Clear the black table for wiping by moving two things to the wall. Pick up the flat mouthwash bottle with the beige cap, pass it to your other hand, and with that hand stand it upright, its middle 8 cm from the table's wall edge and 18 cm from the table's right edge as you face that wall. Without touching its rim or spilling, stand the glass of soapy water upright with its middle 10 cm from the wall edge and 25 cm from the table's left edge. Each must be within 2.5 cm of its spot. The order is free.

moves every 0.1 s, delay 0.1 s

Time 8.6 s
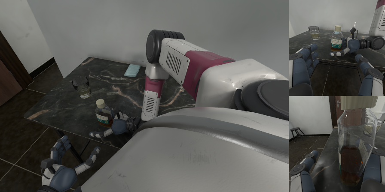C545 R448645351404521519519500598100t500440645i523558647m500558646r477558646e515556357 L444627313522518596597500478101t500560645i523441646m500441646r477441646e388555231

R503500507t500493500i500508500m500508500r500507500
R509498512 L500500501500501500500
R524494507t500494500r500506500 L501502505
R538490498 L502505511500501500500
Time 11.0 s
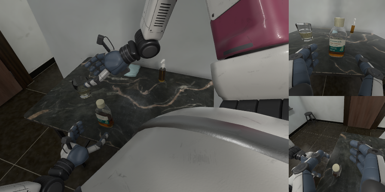C545 R452584360414550494493500600071t500455645i523543647m500543647r477543647e523483338 L446637334530517594595500469101t500560645i523441646m500441646r477441646e399563242

L504508515500502500500
L508513526500503500500
L511516534500503500500t500494500i500505500m500505500r500505500
L512513535i500506500m500506500r500506500
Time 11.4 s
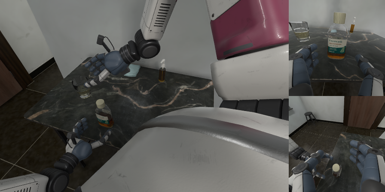C545 R452584360414550494493500600071t500455645i523543647m500543647r477543647e523483338 L450642344534517593594500466099t500559645i523442646m500442646r477442646e407569247

L511509531i500506500m500506500r500506500
L508505524
L506503516
L503501508500500501500t500502500
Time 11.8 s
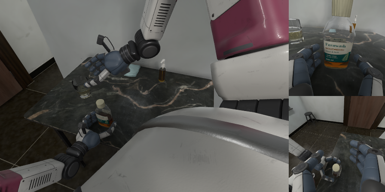C545 R452584360414550494493500600071t500455645i523543647m500543647r477543647e523483338 L453644354534517592594500465089t500555645i523448646m500448646r477448646e416573251

L501500503t500497500i500503500m500503500r500503500
L500500501500500500500t500498499i500500501m500500501r500500501
Lt500496499i500505500m500505500r500505500
Lt500496500i500505500m500505500r500505500
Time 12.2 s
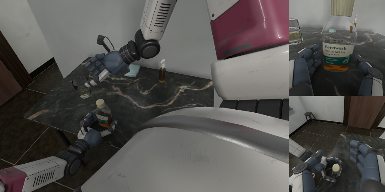C545 R452584360414550494493500600071t500455645i523543647m500543647r477543647e523483338 L453644355535517592594500465087t500553645i523449647m500449647r477449647e418574252

Lt500496500
Lt500496500i500505500m500505500r500505500
Li500505500m500505500r500505500
Lt500497500i500505500m500505500r500505500
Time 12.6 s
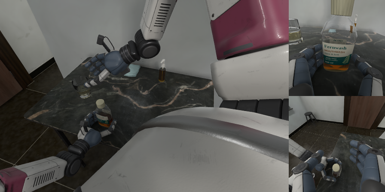C545 R452584360414550494493500600071t500455645i523543647m500543647r477543647e523483338 L453644355534517592594500465077t500550645i523455646m500455646r477455646e418574252

Lt500496500i500505500m500505500r500505500
Lt500496500i500505500m500505500r500505500
Lt500496500i500505500m500505500r500505500
Lt500501500i500505500m500500501r500499500
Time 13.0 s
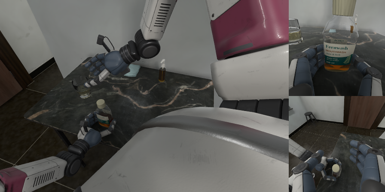C545 R452584360414550494493500600071t500455645i523543647m500543647r477543647e523483338 L453644355534517592594500465070t500547645i523460647m500460647r477459647e418574252

Lt500496500i500501500m500501500r500501500
Lt500489500i500503500m500504500r500504500
Lt500482499i500506499m500508499r500508499
Lt500481498i500508499m500509499r500509499
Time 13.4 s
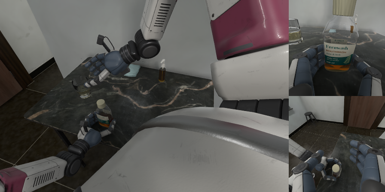C545 R452584360414550494493500600071t500455645i523543647m500543647r477543647e523483338 L453644355534517592594500465068t500546645i523461647m500460647r477460647e418574252

Li500510499m500510499r500511499
Li500510499m500511499
Lt500483498
hold
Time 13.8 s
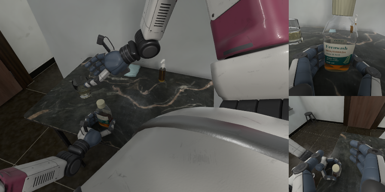C545 R452584360414550494493500600071t500455645i523543647m500543647r477543647e523483338 L453644355534517592594500465065t500544645i523462647m500461647r477461647e418574252

hold
L500493500
L499485500
L494473500500497500500
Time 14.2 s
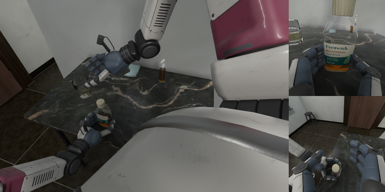C545 R452584360414550494493500600071t500455645i523543647m500543647r477543647e523483338 L453642355534517592594500465065t500544645i523462647m500461647r477461647e416571252

L489465500500494500500e478474495
L481459501500491500500
L475457501500488500500
L471456501500486500500
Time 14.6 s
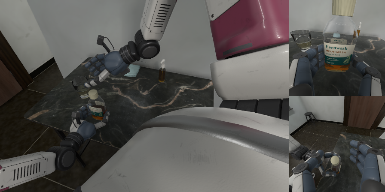C545 R452585360414550494493500600071t500455645i523543647m500543647r477543647e523483338 L447628356525517595597500475065t500544645i523462647m500461647r477461647e409563251

L471457501500486500500
L471459502501486500500
L473462502501487500500
L479469502500489499500
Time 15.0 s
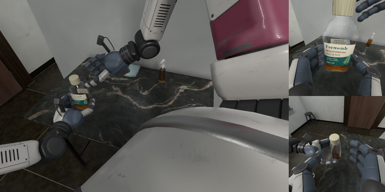C545 R451585360414550494493500600071t500455645i523543647m500543647r477543647e523483338 L434611356505517598600500495065t500544645i523462647m500461647r477461647e402548249

L485478501500492500500
L490487500500495500500
R500501500 L494492500500497500500
hold
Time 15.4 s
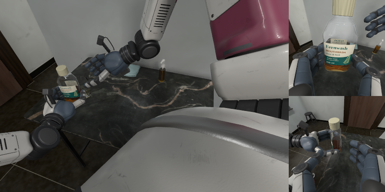C545 R452585360414550494493500600071t500455645i523543647m500543647r477543647e523483338 L428602356494518598600500506065t500544645i523462647m500461647r477461647e401539248

hold
hold
R494503499
R486507499
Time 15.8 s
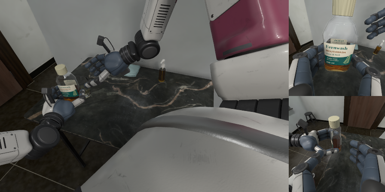C545 R451585360414550494493500600071t500455645i523543647m500543647r477543647e522484339 L428602356494517598600500506065t500544645i523462647m500461647r477461647e401539248

R473512499
R465513499500499500500t500503500i500496500m500496500r500496500
R463511498t500504500i500495500m500495500r500495500
R467507497m500495500r500495500
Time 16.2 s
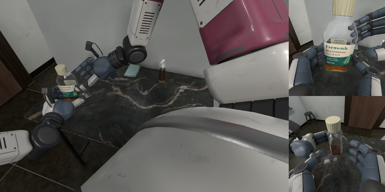C545 R440590359414550493492501600068t500455645i523542647m500542647r477542647e516488340 L428602356494517598600500506065t500544645i523462647m500461647r477461647e401539248

R476504497t500504500i500497500
R484502498
R492501500t500508499i500496500m500496500r500496500
R497500500t500502500i500499500m500499500r500499500
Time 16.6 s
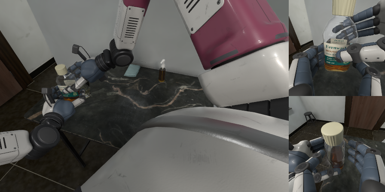C545 R430592359414550493492500600059t500460645i523538647m500537647r477538647e508491340 L428602356494517598600500506065t500544645i523462647m500461647r477461647e401539248

hold
Rt500504500i500496500m500496500r500496500
Rt500505500i500495500m500495500r500495500
Rt500505500i500495500m500495500r500495500
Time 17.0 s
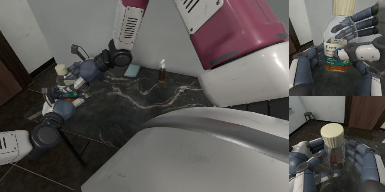C545 R430592359414550493492500600052t500464645i523534647m500534647r477534647e508491340 L428602356494517598600500506065t500544645i523462647m500461647r477461647e401539248

Rt500506500i500494500m500495500r500495500
Rt500506500i500494500m500495500r500495500
Rt500506500i500494500m500495500r500495500
Rt500503500i500494500m500495500r500495500
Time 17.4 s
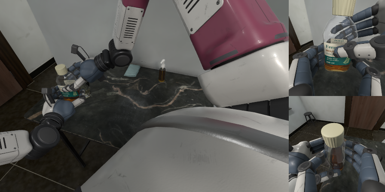C545 R430592359414550493492500600042t500469645i523529647m500529647r477529647e508491340 L428602356494517598600500506065t500544645i523462647m500461647r477461647e401539248

Rt500500499i500494500m500495500r500495500
Ri500499499m500495500r500495500
Rt500506499i500498499m500499500r500499500
Rt500513497i500496499m500497499r500497499
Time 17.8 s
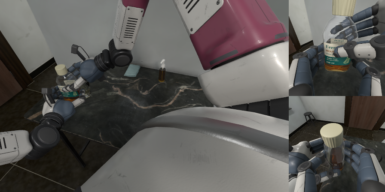C545 R430592359414550493492500600039t500468645i523525647m500525647r477525647e508491340 L428602356494517598600500506065t500544645i523462647m500461647r477461647e401539248

Rt500519495i500492498m500494498r500495498
Rt500519495i500491498m500492498r500492498
Ri500490498
Rt500517495m500491498
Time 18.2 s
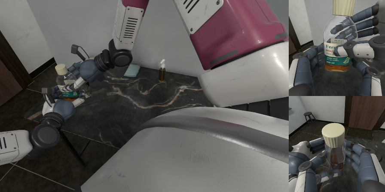C545 R430592359414550493492500600037t500471645i523526647m500526647r477526647e508491340 L428602356494517598600500506065t500544645i523462647m500461647r477461647e401539248

hold
hold
L500500500t500491500i500505500m500505500r500505500
Lt500499500i500501500m500501500r500501500
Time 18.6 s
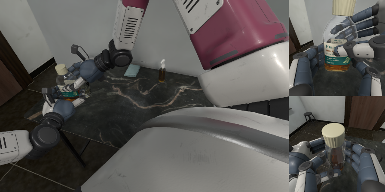C545 R430592359414550493492500600036t500471645i523525647m500526647r477526647e508491340 L428602356494517598600500506065t500544645i523462647m500461647r477461647e401539248

Lt500501500i500499500m500499500r500499500
Lt500502500i500497500m500497500r500497500
Lt500503500i500496500m500496500r500496500
Lt500507500i500490500m500490500r500491500
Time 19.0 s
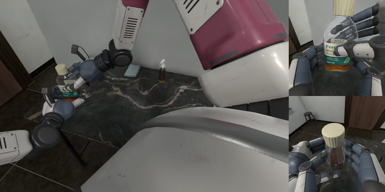C545 R430592359414550493492500600036t500472645i523525647m500526647r477526647e508492340 L428602356494517598600500506071t500548645i523459647m500458647r477458647e401539248

Lt500509500i500489500m500489500r500490500
Lt500505500
hold
hold
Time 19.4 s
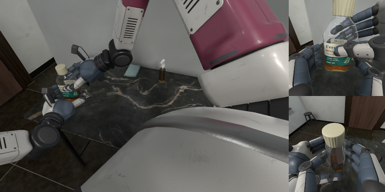C545 R430592359414550493492500600036t500472645i523525647m500526647r477526647e508492340 L428602356494517598600500506088t500554645i523449647m500448647r477449647e401539248

L500500496t500504500i500495500m500496500r500495500
L500500490t500504500
L501500480
L502499470
L500498460
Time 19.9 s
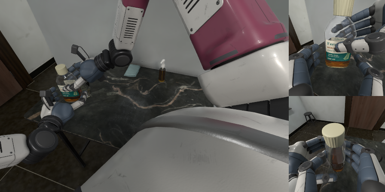C545 R430592359414550493492500600036t500472645i523525647m500526647r477526647e508492340 L429602350494518598600500506094t500557645i523445647m500445647r477444647e398537245

L498496453
R504500501501501500500 L497494451
R511501503501503500500 L495492453
R522503507500506500500 L494492460
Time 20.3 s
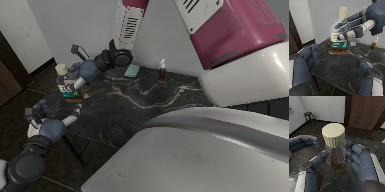C545 R431592359414550494493500600036t500472645i523525647m500526647r477526647e508491340 L428601334494518598600500506095t500557645i523444647m500445647r477444647e392534237

R533505511500508500500 L494492469
R544507514500510500500 L496495480
R550508515500512500500 L498497489
R553508516500513500500e525499506 L499499494
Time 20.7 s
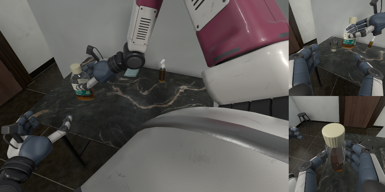C545 R443594363413550503504500600036t500472645i523525647m500526647r477526647e516491342 L426598320494517598600500506095t500557645i523444647m500445647r477444647e386530229

R554509517500513500500
R553509517500513500500
R553509517500514500500
R554509517500514500500
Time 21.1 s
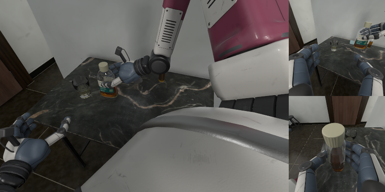C545 R469598371416550522525500597036t500472645i523525647m500526647r477526647e530491346 L425597319494517598600500506095t500557645i523444647m500445647r477444647e385530227

R554509517500513499500
R553509517500513499500
R552508518500513500500
R551509521500514500500e520507504
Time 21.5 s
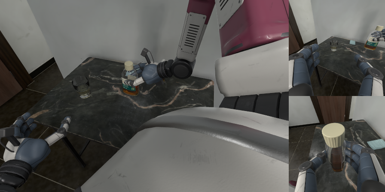C545 R489601378421550536541500591036t500472645i523525647m500526647r477526647e539493348 L426597319494517598600500506095t500557645i523444647m500445647r477444647e385530227

R549509525500514500500e518508504
R547509529500514500500e517511505
R545508533500513500500
R544509535500513500500
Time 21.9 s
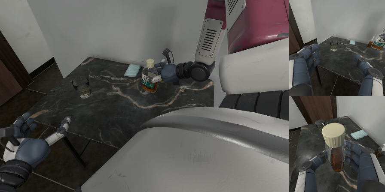C545 R512605391430550552560500580036t500472645i523525647m500526647r477526647e549498350 L426597319494517598600500506095t500557645i523444647m500445647r477444647e385530228

R543509535500514500500
R542509536500514499500
R542508536500514499500
R542508536501514500500
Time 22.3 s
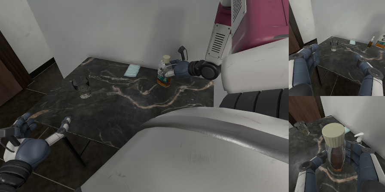C545 R528609404440550562572500569036t500472645i523525647m500526647r477526647e554502351 L425597319494517598600500506095t500557645i523444647m500445647r477444647e385530228

R542509536501514500500
R542511536500514500500
R541513536500514499500
R539516534500513499500
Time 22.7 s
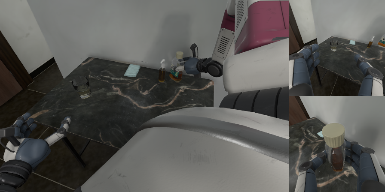C545 R546613419453550573584500554036t500472645i523525647m500526647r477526647e560509353 L425597319494517598600500506095t500557645i523444647m500445647r477444647e385530228

R536521532500512500500m500491497r500491497
R528525525500510500500
R517526515
R507521506501503500500
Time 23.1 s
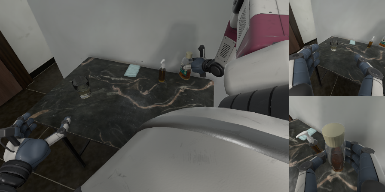C545 R561622432466550579592500540036t500472645i523525647m500525647r477525646e567521354 L425597319494517598600500506095t500557645i523444647m500445647r477444647e385530227

R501514501
R499507500
hold
hold
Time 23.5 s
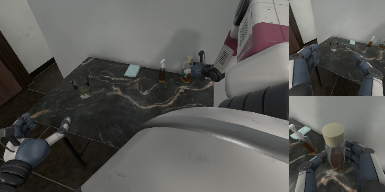C545 R563628434468550581593500537036t500472645i523525647m500525646r477525646e571528354 L425597319494517598600500506095t500557645i523444647m500445647r477444647e385530228

hold
hold
R500504500
R500508500
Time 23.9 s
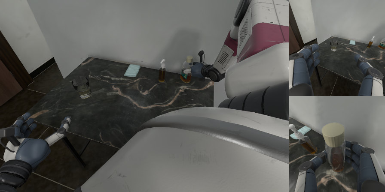C545 R563629434468550581593500537036t500472645i523525647m500525646r477525646e571528354 L425597319494517598600500506095t500557645i523444647m500445647r477444647e385530228

R500510499
R500509500
R500507500
R500505500t500512497i500493498m500493498r500494499
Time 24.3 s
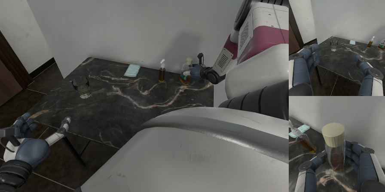C545 R563632434468550581593500537036t500472645i523525647m500525646r477525646e573531354 L425597319494517598600500506095t500557645i523444647m500445647r477444647e385530228

R500503500t500504499i500498499m500498499r500498499
Rt500499500i500501500m500501500r500501500
Rt500498500i500502500m500502500r500502500
Rt500497500i500503500m500503500r500503500
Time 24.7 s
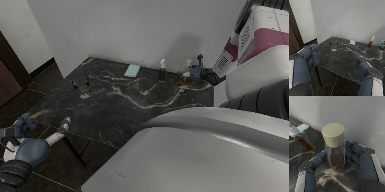C545 R563634434468550581593500537039t500470645i523526647m500527646r477527646e574533354 L425597319494517598600500506095t500557645i523444647m500445647r477444647e385530228

Rt500497500i500504500m500504500r500504500
Rt500497500
Rt500499500i500504500
Rt500497500i500505500m500504500r500504500
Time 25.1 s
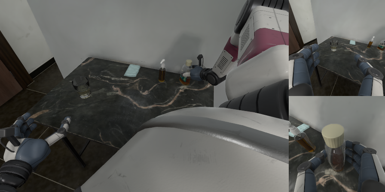C545 R563634434468550581593500537046t500467645i523530647m500530647r477530646e574533354 L425597319494517598600500506095t500557645i523444647m500445647r477444647e385530228

Rt500491500i500510500m500510500r500510500
R500499499
hold
hold
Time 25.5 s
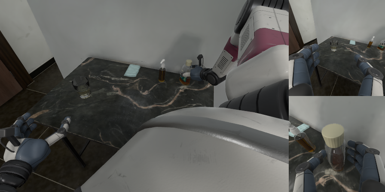C545 R563634434468550581593500537061t500460645i523539647m500539647r477539646e574533354 L425597319494517598600500506095t500557645i523444647m500445647r477444647e385530228

hold
hold
hold
R502496495
R504490489
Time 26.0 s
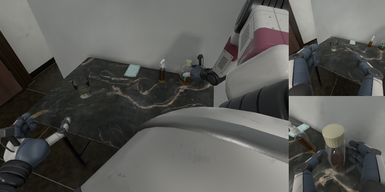C545 R563633433468550581593500537064t500458645i523540647m500540647r477540646e573532354 L425597319494517598600500506095t500557645i523444647m500445647r477444647e385530228

R507481480
R509474472
R504468467
R495465465500499500500t500496500i500504500m500504500r500504500
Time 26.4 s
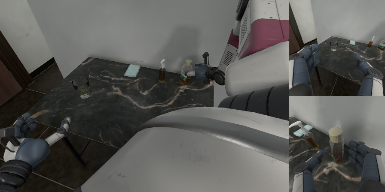C545 R566623423468550580593500537064t500458645i523540647m500540647r477540646e568519354 L425597319494517598600500506095t500557645i523444647m500445647r477444647e385530228

R478469470501498500500t500487500i500512500m500512500r500512500
R462476477t500480500i500520499m500520500r500520500
R451483484501498501500t500480500i500520499m500519500r500519500
R447486489501497501500m500513500r500513500
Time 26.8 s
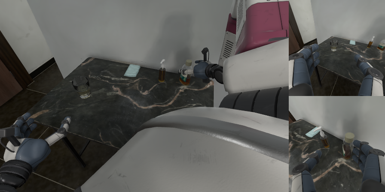C545 R552612412466549580592500539098t500442646i523558647m500558647r477558647e558506352 L425597319494517598600500506095t500557645i523444647m500445647r477444647e385530228

R446487491501497501500t500491500
R446488491501497501500
R445488491501497500500r500501500
R446488491501497500500e470488497
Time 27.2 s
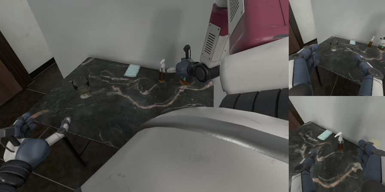C545 R530607408463547580591499542112t500434646i523564646m500564647r477564647e548500351 L425597319494517598600500506095t500557645i523444647m500445647r477444647e385530228

R446488491501497501500e469488496
R446488491
R446488491501497501500
R446488491
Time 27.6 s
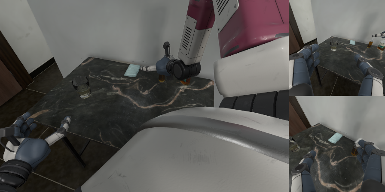C545 R507601404460546579589500545113t500433645i523564646m500564647r477564647e535496349 L426597319494517598600500506095t500557645i523444647m500445647r477444647e385530228

R447488491501497501500 L500500500
R446488492e464491489
R446488491501497501500e463491487
R446488491501497500500
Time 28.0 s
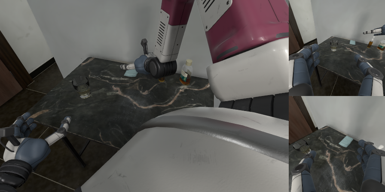C545 R484596401457544579588500548113t500433645i523564646m500564647r477564647e521492345 L426597319494517598600500506095t500557645i523444647m500445647r477444647e385530227

R447487491501497500500
R447487491501498501500
R446487491501498501500
R446488491501497501500e467496480
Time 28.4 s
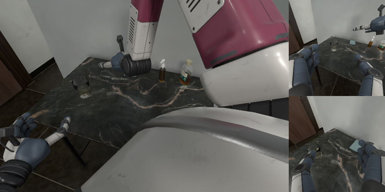C545 R462591397454543578586500551113t500433645i523564646m500564647r477564647e507490338 L426597319494517598600500506095t500557645i523444647m500445647r477444647e385530227

R447488491501497501500
R447488491
R448488492501498500500
R452489492501497500500
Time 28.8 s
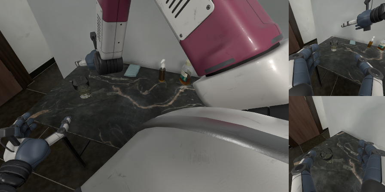C545 R442587393452542577585500553113t500433645i523564646m500564647r477564647e497489331 L425597319494517598600500506095t500557645i523444647m500445647r477444647e385530228

R461491493
R471493495500499501500
R482496497500499501500
R491498499
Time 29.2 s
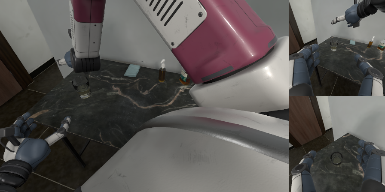C545 R426583391450541576583500555113t500433645i523564646m500564647r477564647e488490324 L426597319494517598600500506095t500557645i523444647m500445647r477444647e385530228

R496499499
hold
hold
hold
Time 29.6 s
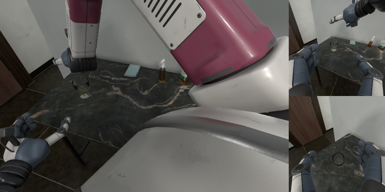C545 R425583390449541576583500556113t500433645i523564646m500564647r477564647e487490323 L425597319494517598600500506095t500557645i523444647m500445647r477444647e385530228

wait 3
R500505501e502504504 L500504500e500504501
R500512501e506511511 L500511500e497513501
R500520501e508519516 L500519500e494522501
R500526501500500499500e508524518 L499525501500500499500e492529501
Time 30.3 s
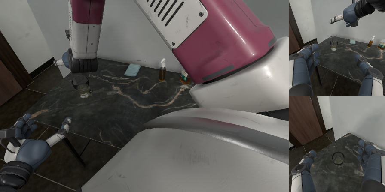C545 R426584390449541576583500556113t500433645i523564646m500564647r477564647e489490325 L426598318494518598600500506095t500557645i523444647m500445647r477444647e386529227

R500531500e506528520 L499530501e491534503
R499531500e504528519 L500530500e491535504
R499527501499500500500e502525516 L500526500500500500500e491531504
R500521501e502520513 L500521500e491526504
